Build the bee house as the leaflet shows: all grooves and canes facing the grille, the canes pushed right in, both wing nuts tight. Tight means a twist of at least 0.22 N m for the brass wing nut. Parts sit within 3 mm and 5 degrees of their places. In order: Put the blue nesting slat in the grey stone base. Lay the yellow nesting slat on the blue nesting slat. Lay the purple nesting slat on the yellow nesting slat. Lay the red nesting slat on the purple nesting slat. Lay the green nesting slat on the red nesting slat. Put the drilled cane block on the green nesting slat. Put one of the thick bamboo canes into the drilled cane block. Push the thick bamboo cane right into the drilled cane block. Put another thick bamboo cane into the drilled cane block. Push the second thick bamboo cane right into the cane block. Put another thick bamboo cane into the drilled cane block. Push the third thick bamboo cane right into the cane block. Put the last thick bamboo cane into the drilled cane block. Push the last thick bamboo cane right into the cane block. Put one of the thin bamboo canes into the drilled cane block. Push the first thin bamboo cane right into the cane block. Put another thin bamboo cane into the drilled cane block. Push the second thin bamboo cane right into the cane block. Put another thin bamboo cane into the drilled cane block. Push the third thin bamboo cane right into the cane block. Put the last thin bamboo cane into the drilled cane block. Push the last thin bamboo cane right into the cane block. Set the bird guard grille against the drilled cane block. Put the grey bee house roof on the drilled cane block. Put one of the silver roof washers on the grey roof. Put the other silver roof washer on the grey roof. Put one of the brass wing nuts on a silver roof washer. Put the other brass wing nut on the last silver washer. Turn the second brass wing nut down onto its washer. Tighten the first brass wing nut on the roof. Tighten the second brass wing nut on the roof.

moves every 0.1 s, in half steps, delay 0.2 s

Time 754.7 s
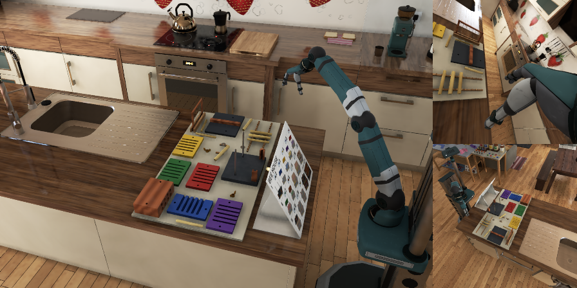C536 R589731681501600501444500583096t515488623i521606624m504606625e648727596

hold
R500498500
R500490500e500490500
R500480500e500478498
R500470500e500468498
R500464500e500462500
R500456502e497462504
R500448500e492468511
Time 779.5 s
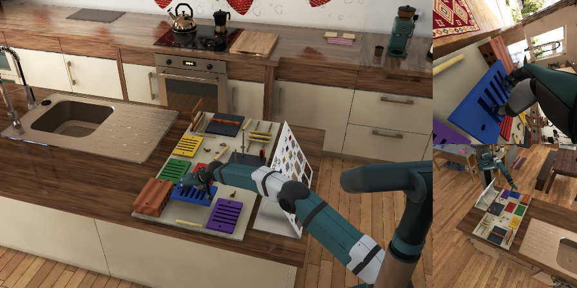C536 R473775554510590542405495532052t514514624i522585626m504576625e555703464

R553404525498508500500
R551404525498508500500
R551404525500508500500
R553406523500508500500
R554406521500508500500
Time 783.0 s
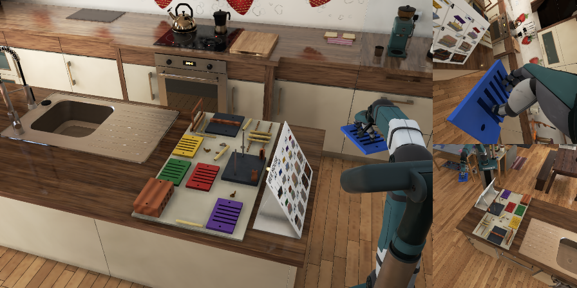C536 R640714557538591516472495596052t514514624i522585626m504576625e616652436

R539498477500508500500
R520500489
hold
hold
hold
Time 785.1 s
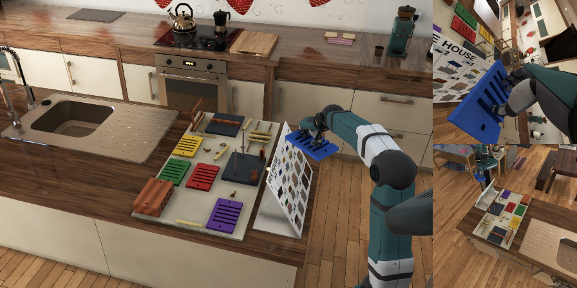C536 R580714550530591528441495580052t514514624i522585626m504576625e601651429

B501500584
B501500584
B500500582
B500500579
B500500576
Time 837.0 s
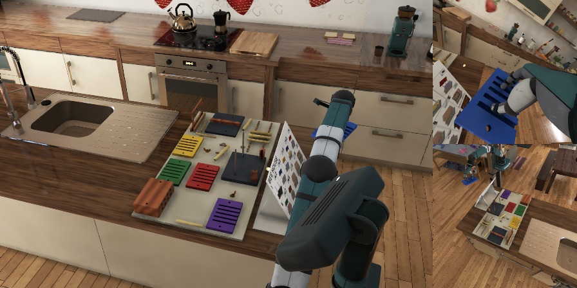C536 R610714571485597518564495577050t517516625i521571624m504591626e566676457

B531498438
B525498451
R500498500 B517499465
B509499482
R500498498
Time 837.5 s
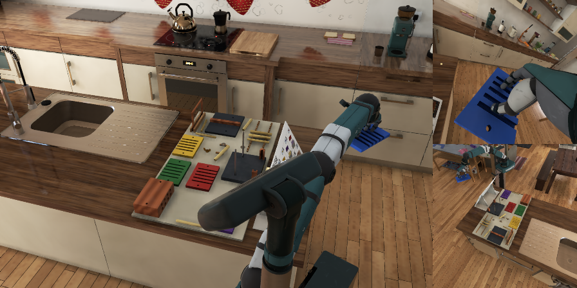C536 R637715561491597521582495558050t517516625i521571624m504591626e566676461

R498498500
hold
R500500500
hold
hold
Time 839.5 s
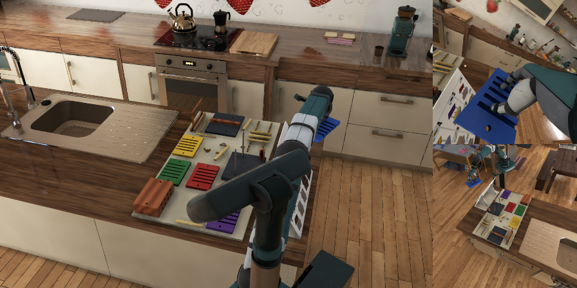C536 R592715580485597518564496577050t517516625i521571624m504591626e548669466

R393500546500484502500
R393500546500484500500
R395504546502482500500
R395510544502484500500
R399526543500484500500
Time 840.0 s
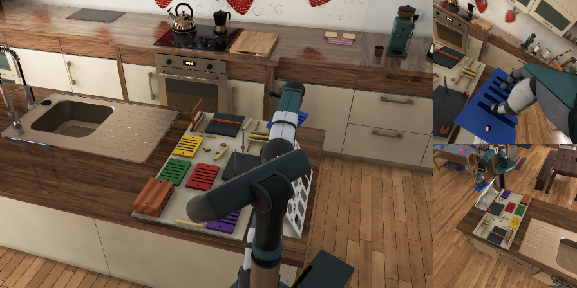C536 R564715592482597515551496586050t517516625i521571624m504591626e539672472

R406542540500484500500
R414562537500488500500
R423574532502490500500
R430584529502490500500
R436586528500490500500
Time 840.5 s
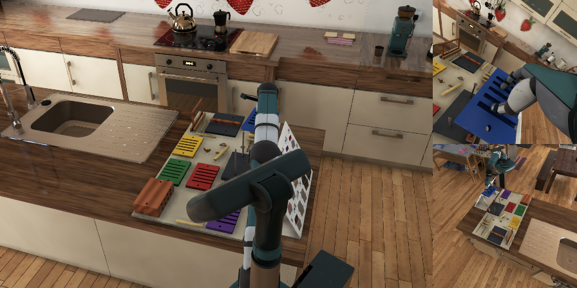C536 R539724603481597512538496592050t517516625i521571624m504591626e532681481

R440582524500492500500
R449574521500494500500
R462554515500496500500
R477532509502496500500
R489514505502498500500
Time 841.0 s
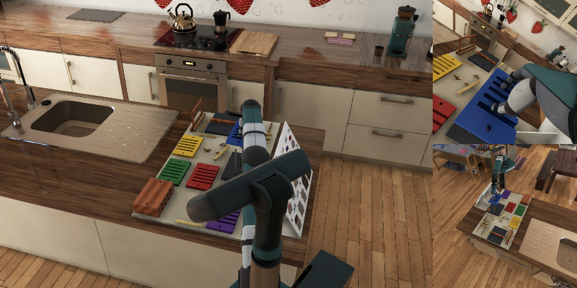C536 R523746610479597510530496595050t517516625i521571624m504591626e526691488

hold
hold
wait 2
R502500500
R504502503
hold
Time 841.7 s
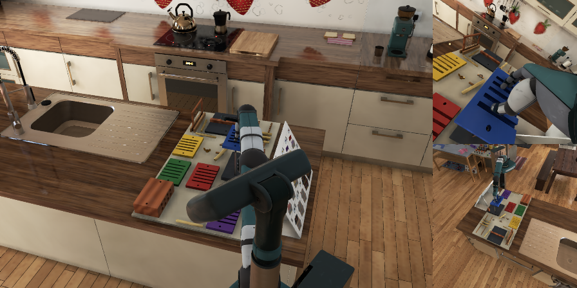C536 R519751612479597511529496596050t517516625i521571624m504591626e525694489

hold
hold
R500500500
R500508500e500510500
R500518500e500518500
R500520500e500522500
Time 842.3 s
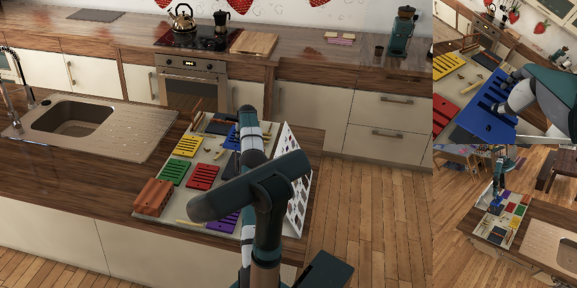C536 R520751612479597511529496596050t517516625i521571624m504591626e525694490

R500510500e500514500
hold
hold
hold
hold
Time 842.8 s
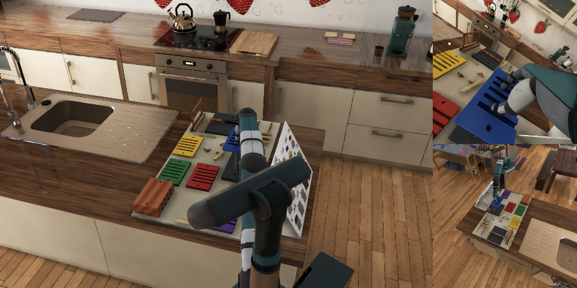C536 R520755612479597511529496596050t517516625i521571624m504591626e525698490

R500502498
R500512498e500510500
R500524500e500528500
R500538500e500542500
R500550500e500546500
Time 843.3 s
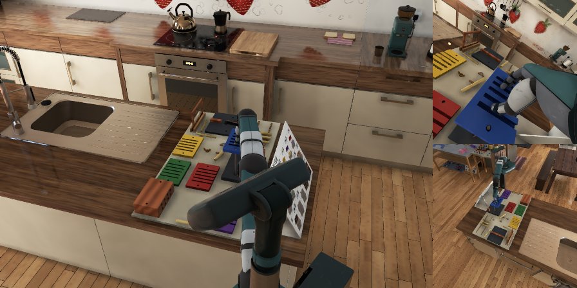C536 R520757612479597511529496596050t517516625i521571624m504591626e525699489

R500554500e500546502
R500548500e500542500
R500540500e500540500
R500540500e500540500
R500538500e500540500
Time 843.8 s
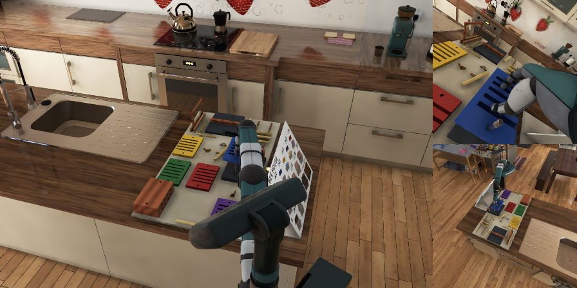C536 R520770612479597510529496596050t517516625i521571624m504591626e525710490

R500538498e500540500
R500538498e500542500
R500538500e500544500
R500530500e500542500
R500516500e500526500
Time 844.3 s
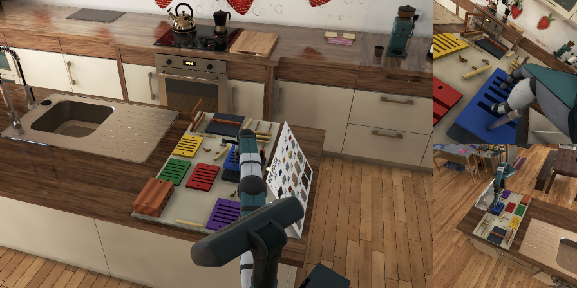C536 R520779612479597511529496596050t517516625i521571624m504591626e525721490

hold
hold
hold
hold
hold
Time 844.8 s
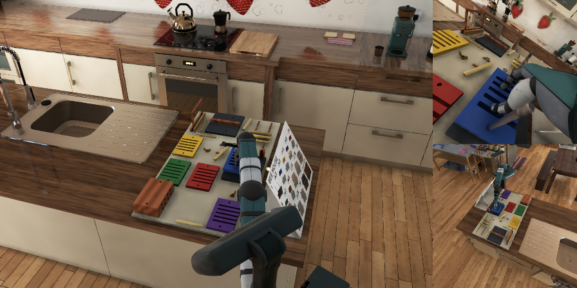C536 R520783612479597511529496596050t517516625i521571624m504591626e525727490

hold
R500502500
hold
R500504498
R500506498e500506500
R500508500e500512500
R500508500e500512500
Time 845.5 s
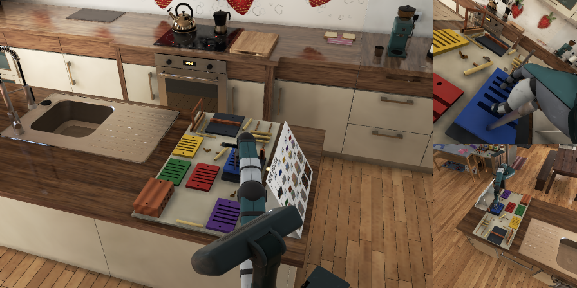C536 R520784612479597511529496596050t517516625i521571624m504591626e525727490

R500506500e500508500
R500508500e500510500
R500508500e500510500
R500510500e500510500
R500508500e500508500
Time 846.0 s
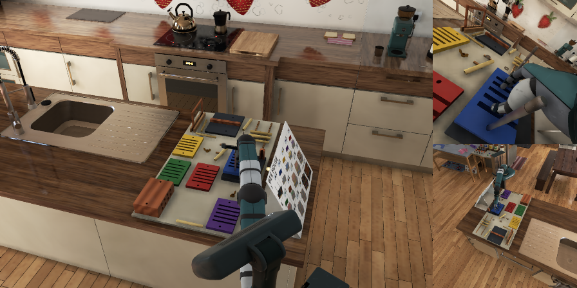C536 R520786612479597511529496596050t517516625i521571624m504591626e525730490

R500508500e500508500
R500506498e500506500
R500506498
hold
R500502500
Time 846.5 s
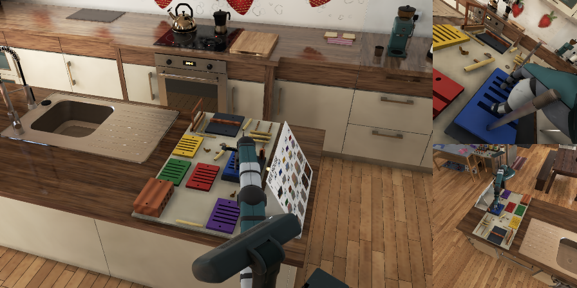C536 R520789612479597511529496596050t517516625i521571624m504591626e525732489

hold
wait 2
R500500500t500512498i500502500m500488498
Rt499502500i500509501m500492499
Rt499491500i501516501m500497499
Rt499488500i501516501m501499500
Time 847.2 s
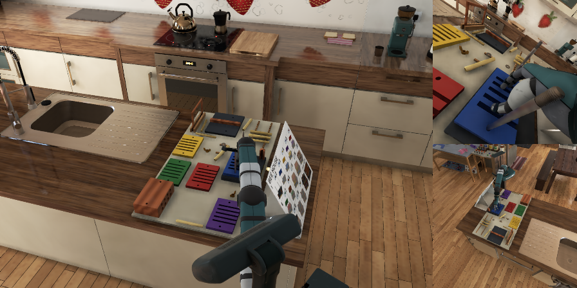C536 R520790612479597511529496596050t517516625i521571624m504591626e525732489

Rt499487499
Rt499492499i500504500m501499500
hold
Rt499493500
hold
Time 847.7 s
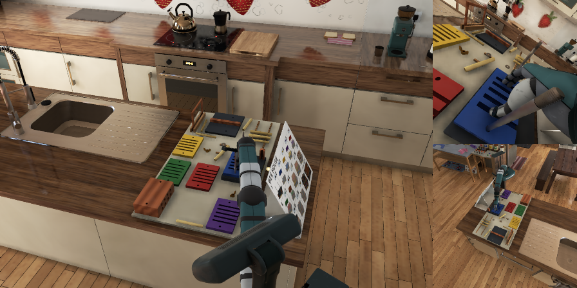C536 R520789612479597511529496596068t516507624i521590626m504590626e525733490

Rt499493500
Rt499492499
hold
Rt499491499
R500498498
R500490498t498490499e500490500
R498476498e500474500
R500460500t500502500e500460500
R500452498t501504500e500454500
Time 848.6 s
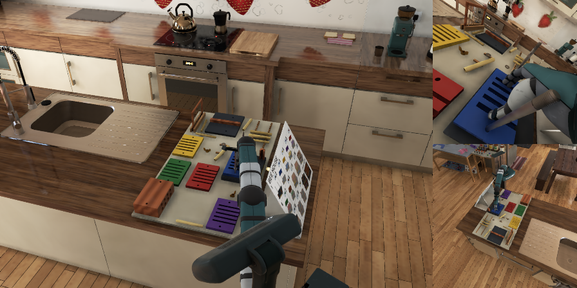C536 R520788612479597511529496596075t515500624i521590626m505590625e525732490

R500446498t501505501e500456498
R500452500t501503500e500460500
R500456500e500460500
R500462500e500462500
R500462500e500462500
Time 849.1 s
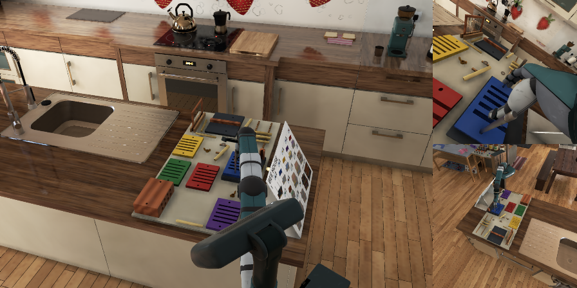C536 R520776612479597511529496596072t515503624i521590626m505590625e525721489

R500460500e500460500
R500462500e500460500
R500462500e500462500
R500460500e500462500
R500462500e500462500
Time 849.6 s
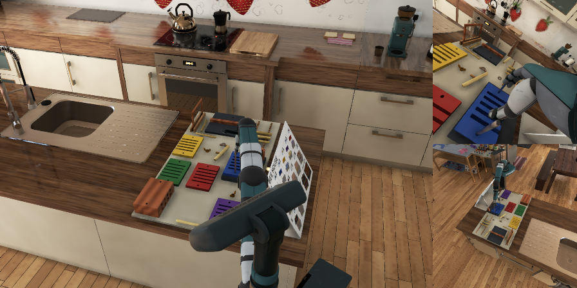C536 R520765612479597511529496596071t515504624i521590626m505590625e525710489

R500462500e500462500
R500462500e500462500
R500466500e500462500
R500474500e500464502
Re500478502
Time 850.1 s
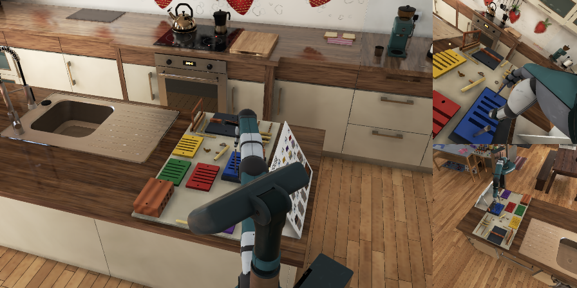C536 R520755612479597511529496596071t515504624i521590626m505590625e525700489

hold
hold
hold
hold
hold
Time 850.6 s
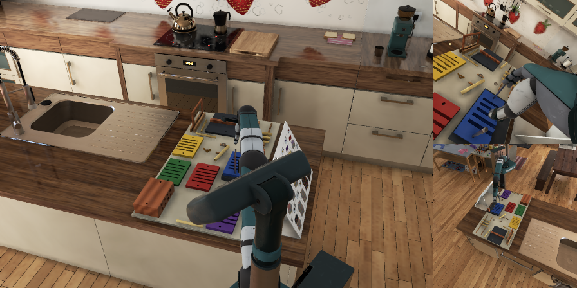C536 R520752612479597511529496596071t515504624i521590626m505590625e525695490

Rt500499500i499502500m499497499
Rt500494500i498507500m500479492
Rt500489500i496512499m500463476
Rt500486499i495509499m502462462
Rt500490499i496508498m503477460
Ri498505499
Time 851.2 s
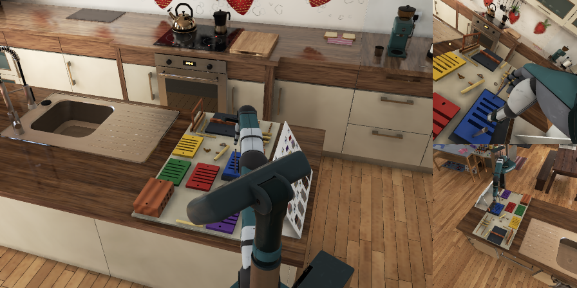C536 R520752612479597511529496596069t515495624i518600625m504559608e525695490

Rm500499490
Rm500500496
Rt500503501i500494502
R505494491500500500500t500511501i500488502
R511490479t500511501i500486501
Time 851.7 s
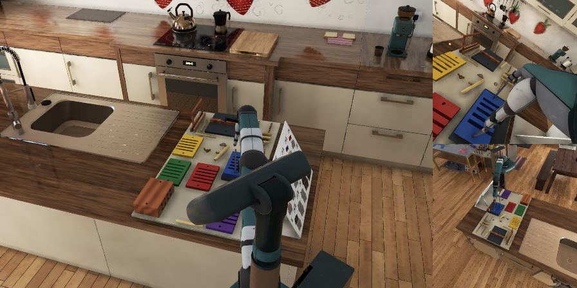C536 R520752612479597511529496596072t515488623i515606624m506544576e525695490

R521478461498502498500t500511500i500488496
R532470442t500509495i500490489
R540462425497502496500t500511489i500488483
R544458415497502496500t501512484i501490487
R546456411497502496500t501510487i501490493
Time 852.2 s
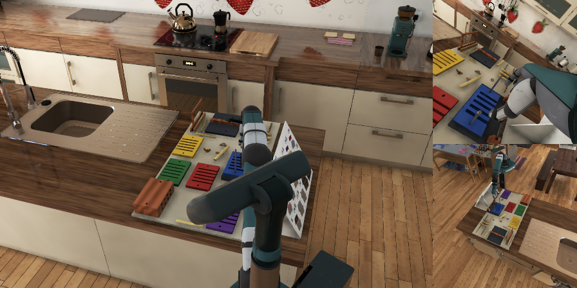C536 R524748604481598510530496595046t515504624i515585621m506544574e526684483

R548456412495502495500t501512492i501490498
R550458412495504495500t501510497i501489500
R550460412495504495500t501511499i500495500
R551462410495504495500t501505500i500499500
R551466410495504495500t500500499i501496498m500500499
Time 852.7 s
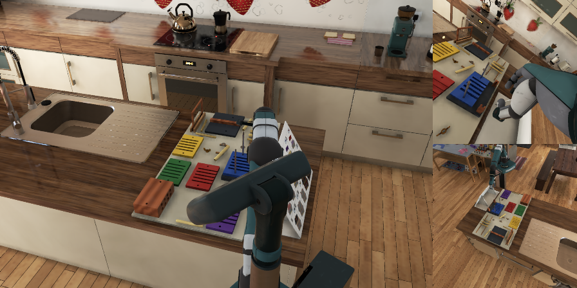C536 R536737581485598509532497595019t517522607i517568608m506544574e529664463

R551470408495506495500t500499500i500498500m500499500
R553474408495506495500t500501500
R553476406494508497500t501503500m500500501
R553480406492508497500t500505498i501495498m500500499
R555486405493508495500t500501500i500499500m500501500
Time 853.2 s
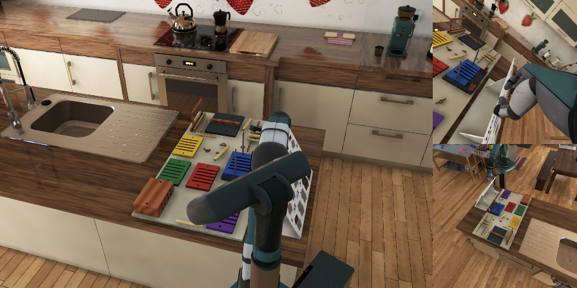C536 R551728554490599506537498593012t517527607i518564608m507543574e530652442

R557490405495510495500t500501500i500501500
R557494405494512497500m500500501
R557496405494514497500
R558498403492514497500
R558498403492514497500
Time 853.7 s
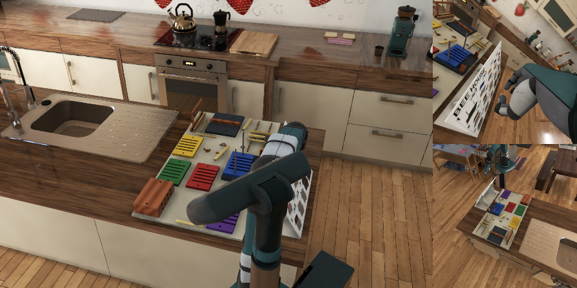C536 R564725528493600503546500589009t518530606i518564607m507544574e528648422

R555498409494514497500t500499500
R551498418494514497500
R541500437494512497500
R530500458496508499500
R519498478
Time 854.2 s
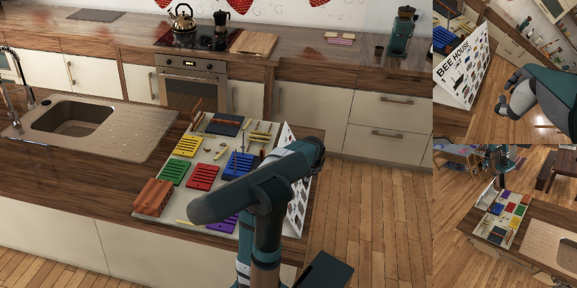C536 R576725507495600500556503583009t518530606i518564607m507544574e521647408

R509498491
hold
R502500498500500500500
R502500500
B496500508
B489500524
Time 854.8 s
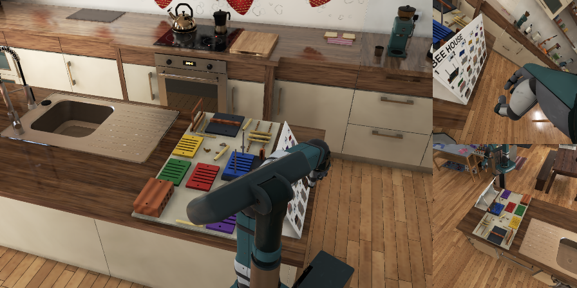C536 R580725501496600498559504580009t518530606i518564607m507544574e520647406

B480499542
R503498496 B474499554
B472499558
B474499555
B480499543
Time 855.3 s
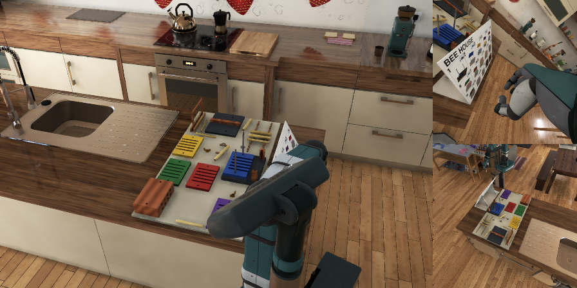C536 R575725501496600498552504585009t518530606i518564607m507544574e525647400

B489500524
B500500511
R497500504 B514500515
B529500531
B542501547
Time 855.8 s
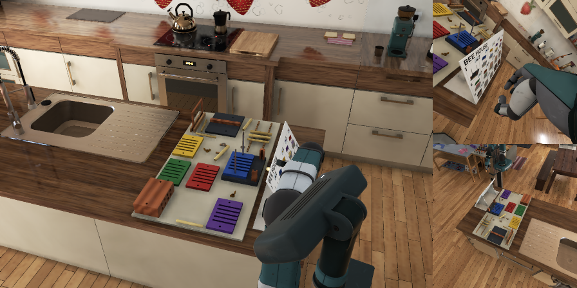C536 R568725500496600498538504592009t518530606i518564607m507544574e532647393

R494500501 B552502559
R496500499 B558503565
B559503566
B555503562
B548502554
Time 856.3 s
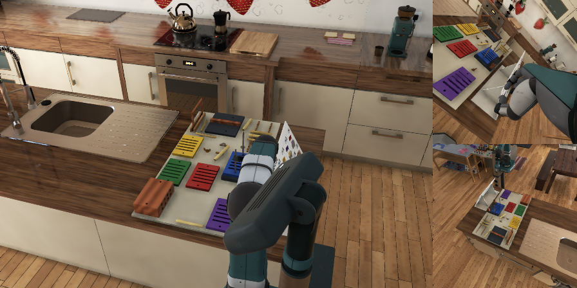C536 R528725511497600497522504598009t518530606i518564607m507544574e511647399

B537502541
B523501526
R504500501 B511500508
R506500501 B511500492
B521500481
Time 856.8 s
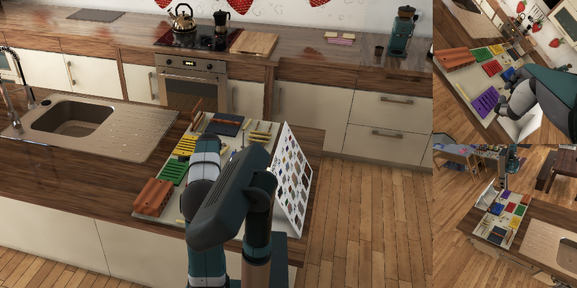C536 R486725514498600496504504600009t518530606i518564607m507544574e490647401

B536499473
R492500501 B548499465
B556498460
B560498456
R502500500 B561498456
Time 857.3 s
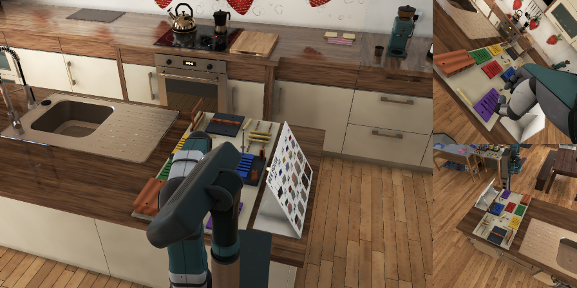C536 R481725516497600496510504599009t518530606i518564607m507544574e475647405

B557498459
B550498463
B540499471
B527499482
B513500491
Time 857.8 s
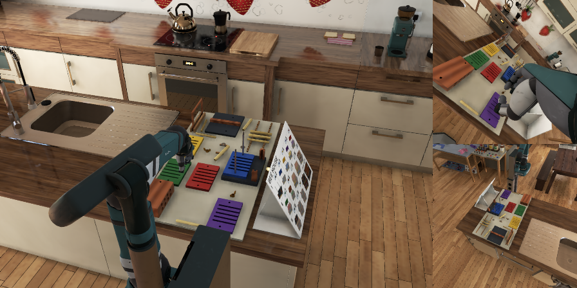C536 R468725524497600497525504597009t518530606i518564607m507544574e445647415

R504500499
hold
hold
hold
R500512500
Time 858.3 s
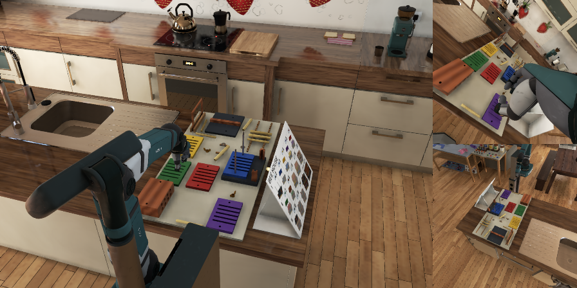C536 R464725527497600497530504595009t518530606i518564607m507544574e438647418

R502528500
R500552500
R498574500
R500592500
R500602502
